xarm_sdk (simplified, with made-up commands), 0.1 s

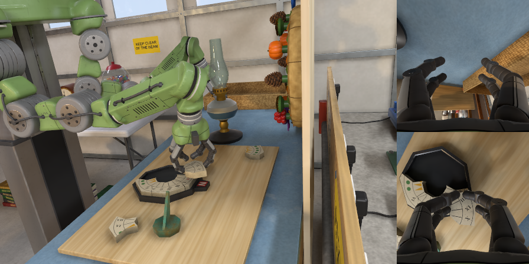R 565 -60 86, -22 27 -94, 78 63 0, 4, tips 18 -12 141, 18 7 140, -18 32 147, -18 -32 146. L 431 523 124, 31 29 -90, -55 83 8, 68, tips 18 42 147, 18 -42 146, -18 -42 146, -18 42 146. Base. Camera 938 -742 446, -42 84 -34, 91 40 -12
right.set_servo_cartesian([565.4, -60.0, 85.9, -179.9, -20.3, 129.0])
right.set_gripper_position(24)
right.move_thumb(18.4, -12.2, 141.4)
right.move_index(18.4, 7.4, 139.8)
right.move_middle(-18.4, 32.0, 146.5)
right.move_ring(-18.4, -32.4, 146.4)
left.set_servo_cartesian([431.0, 523.4, 124.2, 174.9, 24.8, -148.5])
left.set_gripper_position(457)
left.move_thumb(18.4, 42.1, 146.9)
left.move_index(18.4, -41.7, 146.5)
left.move_middle(-18.4, -41.7, 146.5)
left.move_ring(-18.4, 41.7, 146.5)
base.move(0.0, 0.0, 0.0)

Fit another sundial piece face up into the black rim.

right.set_servo_cartesian([523.7, -29.8, 84.4, -179.5, -20.7, 138.4])
right.set_gripper_position(23)
right.move_thumb(18.4, -11.9, 141.4)
right.move_index(18.4, 7.3, 139.8)
right.move_middle(-18.4, 6.5, 139.0)
right.move_ring(-18.4, -6.8, 138.8)
left.set_servo_cartesian([430.7, 523.4, 124.3, 174.9, 24.8, -148.5])
left.set_gripper_position(459)
left.move_index(18.4, -41.6, 146.9)
left.move_middle(-18.4, -41.6, 146.9)
left.move_ring(-18.4, 41.6, 146.9)
base.move(-0.1, -0.1, 0.0)
